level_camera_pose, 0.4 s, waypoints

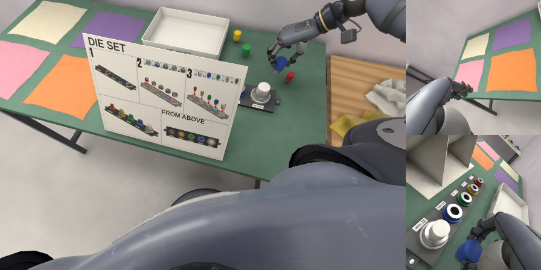R 259 449 466, 0 100 0, -98 0 18, 30, tips 15 24 124, 24 69 125, 6 69 125, -10 42 56, -22 41 51. L -547 242 172, 0 100 0, 34 0 -94, 96, tips 15 12 123, 21 -106 124, 4 -106 125, -13 -107 122, -28 -104 102. Base. Head -20 66. Camera 575, 0 91 41, 100 0 0
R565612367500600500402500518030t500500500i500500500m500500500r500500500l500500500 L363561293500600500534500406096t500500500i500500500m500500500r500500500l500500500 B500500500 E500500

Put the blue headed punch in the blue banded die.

R544614367500600500401500512015t502522493i498488497m500489496
